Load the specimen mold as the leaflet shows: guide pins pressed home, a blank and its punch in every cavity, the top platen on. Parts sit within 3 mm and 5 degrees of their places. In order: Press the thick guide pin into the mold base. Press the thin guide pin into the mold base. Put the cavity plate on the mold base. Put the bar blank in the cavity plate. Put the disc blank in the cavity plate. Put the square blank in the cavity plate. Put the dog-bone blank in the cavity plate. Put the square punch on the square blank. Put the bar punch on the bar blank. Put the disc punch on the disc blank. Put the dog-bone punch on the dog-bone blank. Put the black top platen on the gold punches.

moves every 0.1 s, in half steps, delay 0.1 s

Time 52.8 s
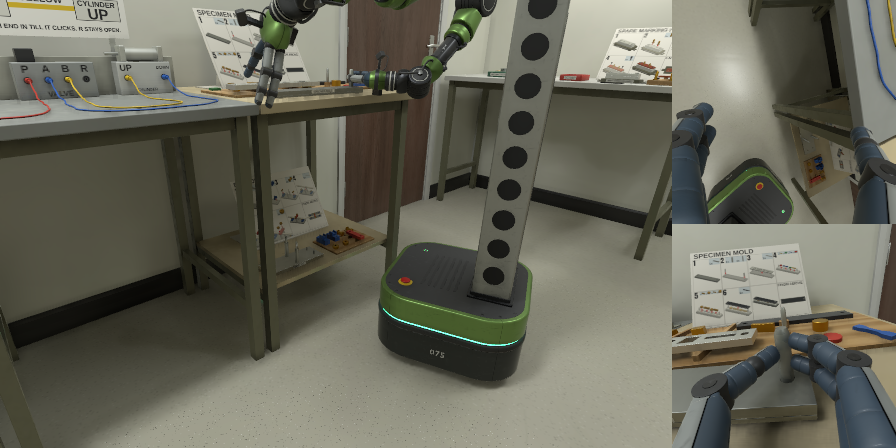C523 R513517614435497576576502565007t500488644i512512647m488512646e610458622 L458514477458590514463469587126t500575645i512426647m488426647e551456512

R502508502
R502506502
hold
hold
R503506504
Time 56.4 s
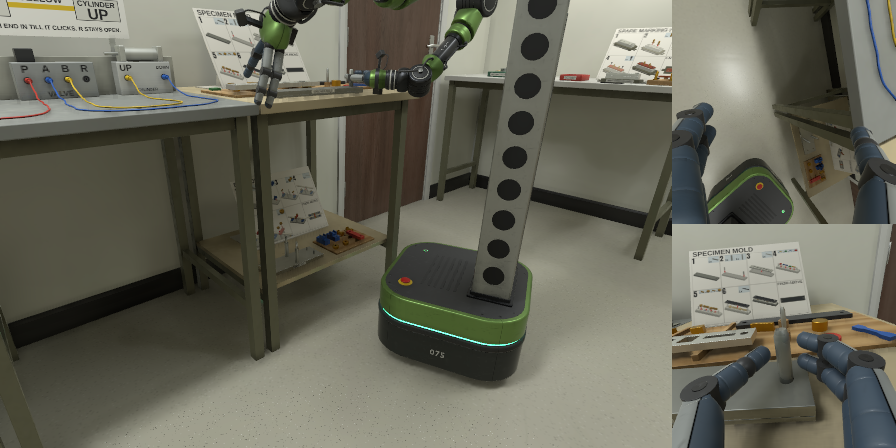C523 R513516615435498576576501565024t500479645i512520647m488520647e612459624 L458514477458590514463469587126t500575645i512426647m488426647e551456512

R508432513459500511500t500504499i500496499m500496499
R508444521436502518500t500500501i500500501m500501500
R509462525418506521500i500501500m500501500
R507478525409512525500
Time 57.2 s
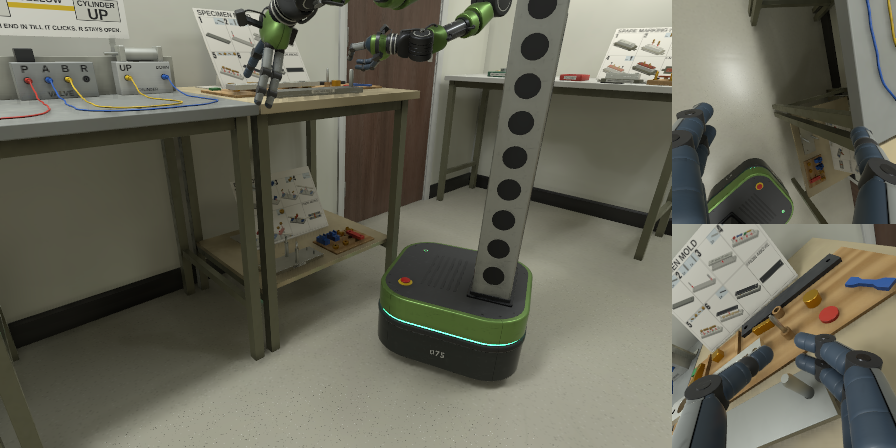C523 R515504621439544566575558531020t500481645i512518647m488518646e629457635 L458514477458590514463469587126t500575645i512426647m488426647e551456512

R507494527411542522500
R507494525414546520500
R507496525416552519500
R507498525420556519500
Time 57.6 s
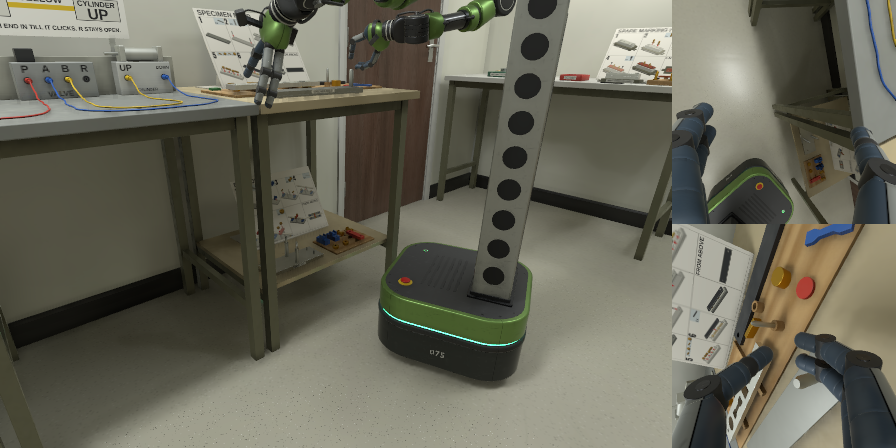C523 R516503625446567551568570480020t500481645i512518647m488518646e631457635 L458514477458590514463469587126t500575645i512426647m488426647e551456512

R507498525422560516500
R509500525426566516500
R509502525428570515500
R510504523431574514500
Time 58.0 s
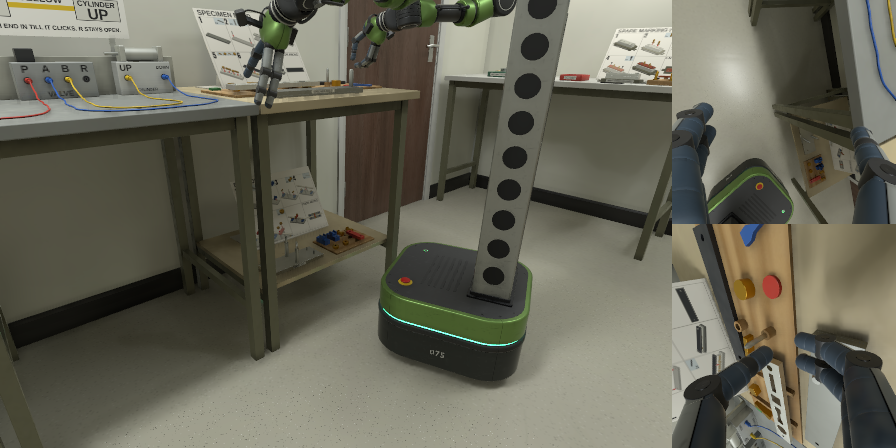C523 R517504628452580536549558436020t500481645i512518647m488518646e630457633 L458514477458590514463469587126t500575645i512426647m488426647e551456512

R510504521435576514500
R510506521437578513500
R510508521442580515500
R509508519444582516500
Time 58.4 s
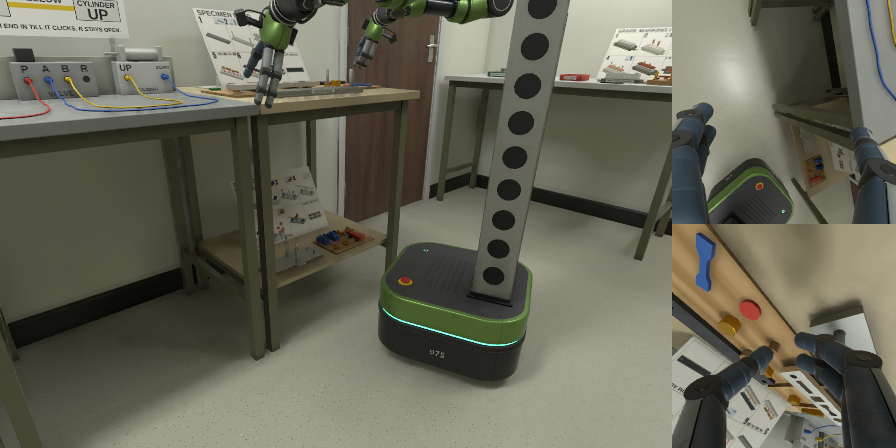C523 R518505631458588522510529405020t500481645i512518647m488518646e626458629 L458514477458590514463469587126t500575645i512426647m488426647e551456512

R509510519446582516500
R509508517446584518500
R511508516448584518500
R511508516449584519500
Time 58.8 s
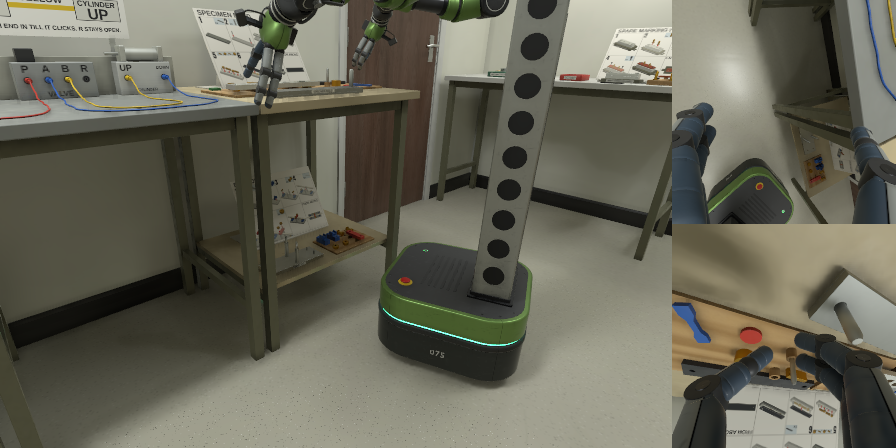C523 R519507634457589512458492410020t500481645i512518647m488518646e621458627 L458514477458590514463469587126t500575645i512426647m488426647e551456512

R511506516449584521500
R511504516449584523500
R511502514449584523500
R511498514449584523500
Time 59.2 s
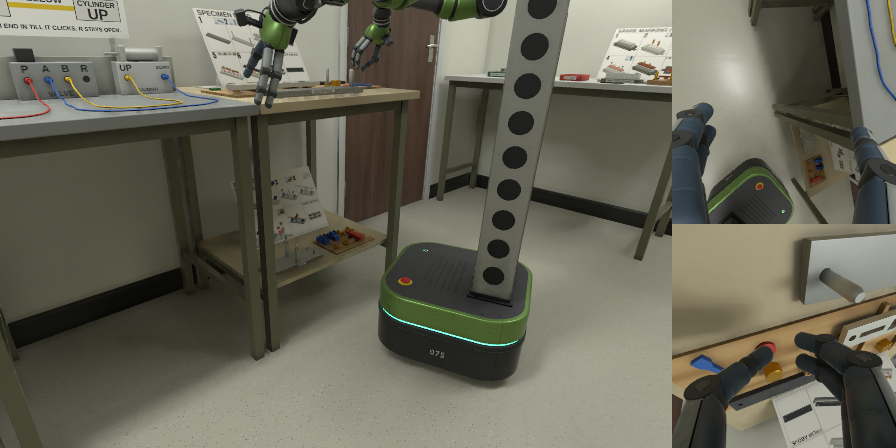C523 R520508637450586509425463445020t500481645i512518647m488518646e622458626 L458514477458590514463469587126t500575645i512426647m488426647e551456512

R508492513449584521500
R508486513447584520500
R508480513446584518500
R508474513444584516500
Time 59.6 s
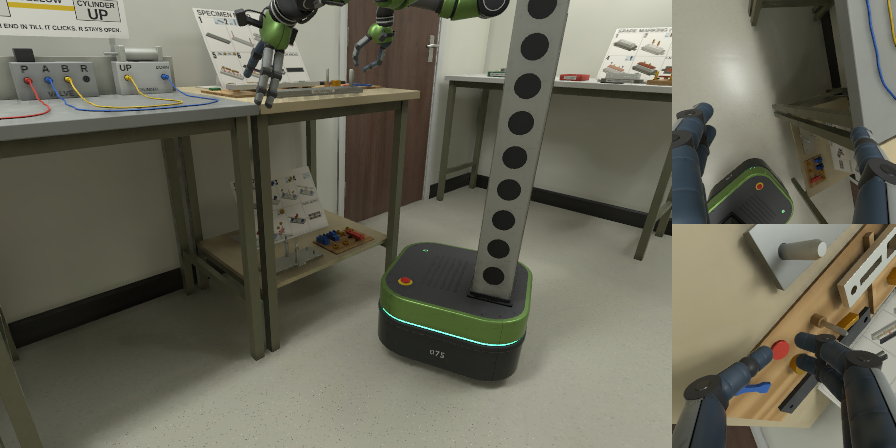C523 R521507639445583509417445491020t500481645i512518647m488518646e623458625 L458514477458590514463469587126t500575645i512426647m488426647e551456512

R506468511444584514500
R504462511443584510500
R504456511443582508500
R504452513443582508500
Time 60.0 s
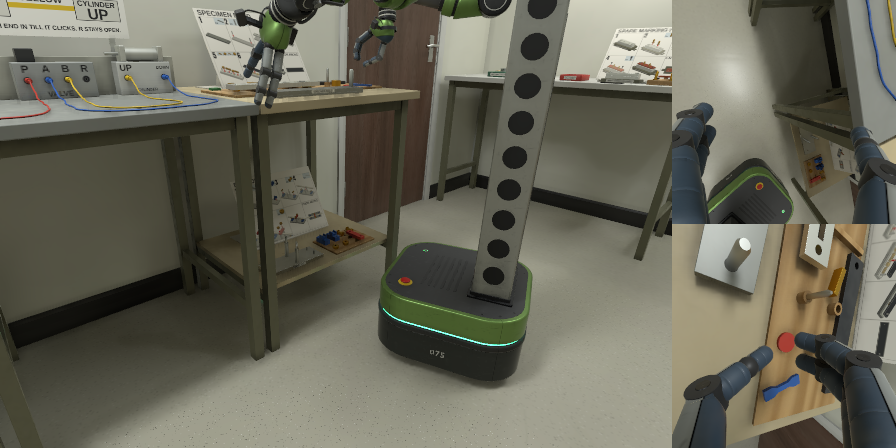C523 R522502641443581511434447554020t500481645i512518647m488518646e625458623 L458514477458590514463469587126t500575645i512426647m488426647e551456512

R506448513444582506500
R506446513444584506500
R504442513444584506500
R504440513444586506500
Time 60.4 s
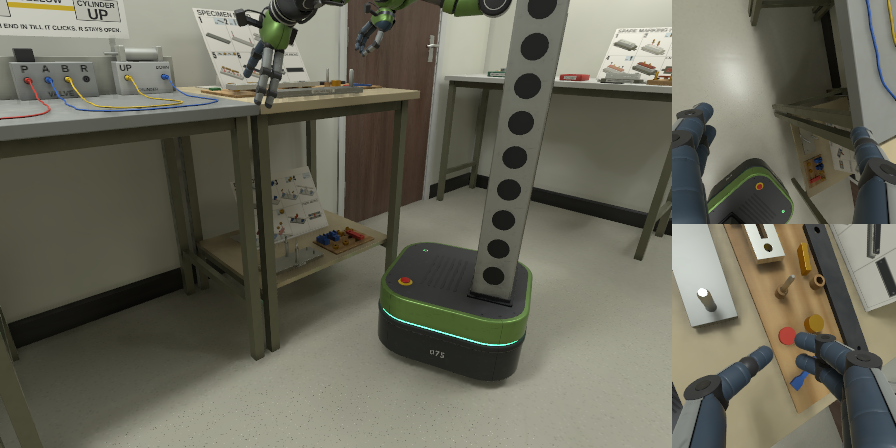C523 R522494643445583511466465587020t500481645i512518647m488518646e626458621 L458514477458590514463469587126t500575645i512426647m488426647e551456512

R503438516446586506500
R505438515447586508500
R505438515448586507500
R504438513448586507500
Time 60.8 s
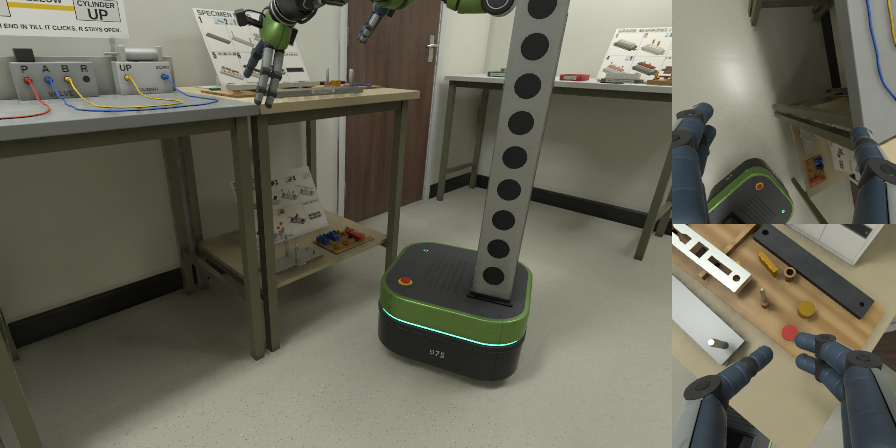C523 R522483645449585512520498598020t500481645i512518647m488518646e630457618 L458514477458590514463469587126t500575645i512426647m488426647e551456512

R504440511450582507500
R504448511459570508500
R504458509469556506500
R503474506480536504500
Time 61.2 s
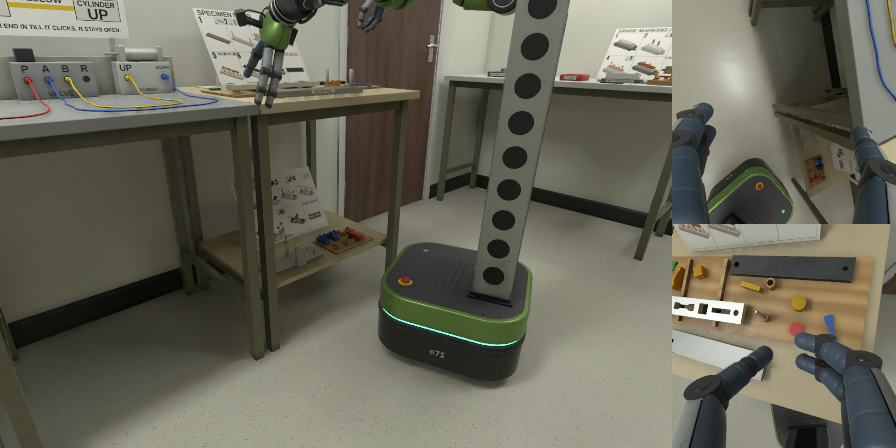C523 R523475647451586512557521580020t500481645i512518647m488518646e633456616 L458514477458590514463469587126t500575645i512426647m488426647e551456512

hold
R502494502
hold
hold
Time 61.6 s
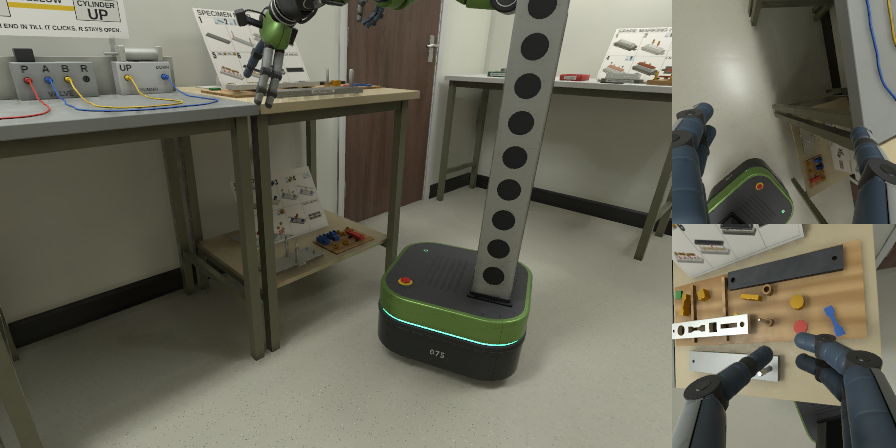C523 R523472648452587512568529568020t500481645i512518647m488518646e634456615 L458514477458590514463469587126t500575645i512426647m488426647e551456512

hold
B502503500
B506511500
B513521499
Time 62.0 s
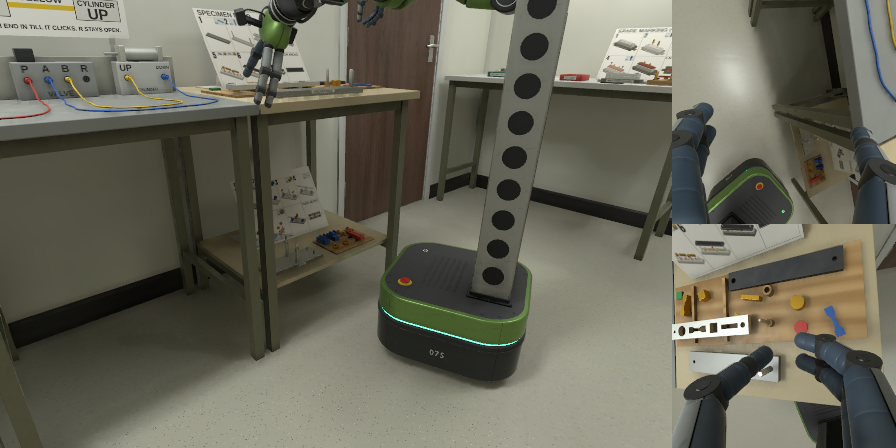C523 R522471648451587512568529567020t500481645i512518647m488518646e634456615 L457514477458590514463469587126t500575645i512426647m488426647e550456511

B519532498
B524541498
B528548498
B531552498
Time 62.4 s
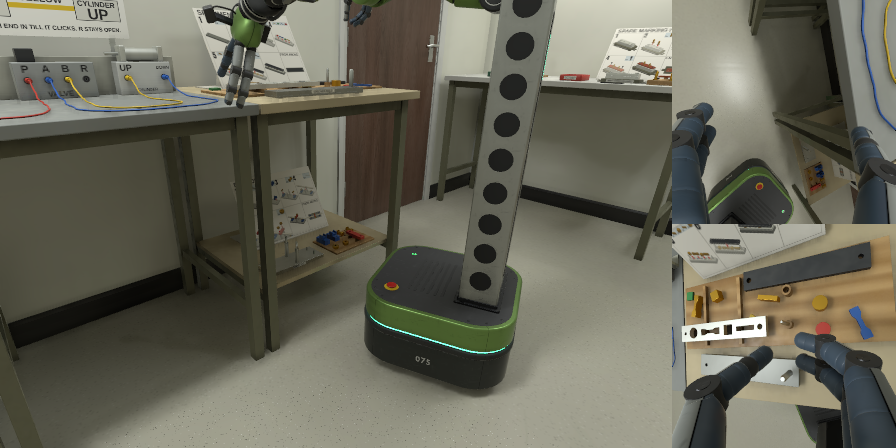C523 R505471636452587512568529567020t500481645i512518647m488518646e616456603 L439514466458590514463469588126t500575645i512426647m488426647e532456500

B532553497
R502500502 B531552497
B529548498
B525542498
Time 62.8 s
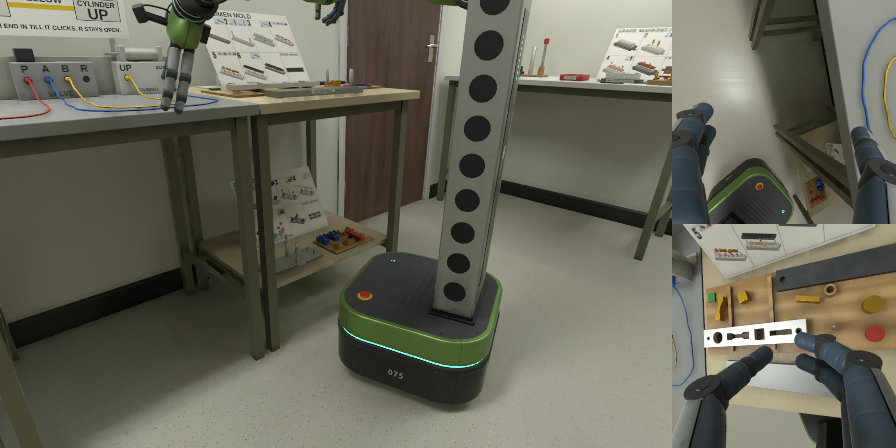C523 R483472622452587513569528567020t500481645i512518647m488518646e594456588 L415514453458590515464469588126t500575645i512426647m488426647e509456486

B520534498
B515525499
B508514500
hold
